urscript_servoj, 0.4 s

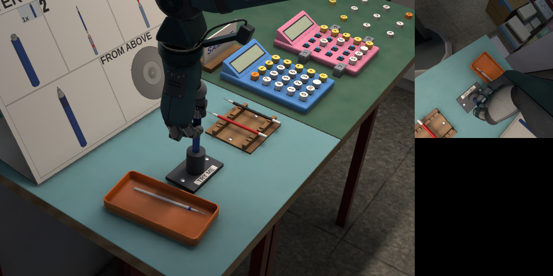R joints -16 26 88 66 -85, 552 109 118, 12 -59 -80, -16 78 -60, 11, tips 15 34 124, 22 60 125, 3 59 125. Torso joints 489. Camera 70 752 735, 45 -63 -63, -79 -61 5
servoj([-0.2817, 0.4513, 1.5355, 1.1587, -1.4882])
rq_move(226)
set_thumb([0.015, 0.034, 0.124])
set_index([0.022, 0.060, 0.125])
set_middle([0.003, 0.059, 0.125])
set_torso([0.489])

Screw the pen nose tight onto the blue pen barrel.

servoj([-0.2303, 0.5105, 1.4433, 1.1892, -0.6300])
rq_move(254)
set_thumb([0.016, 0.045, 0.120])
set_index([0.021, 0.050, 0.122])
set_middle([0.004, 0.055, 0.124])
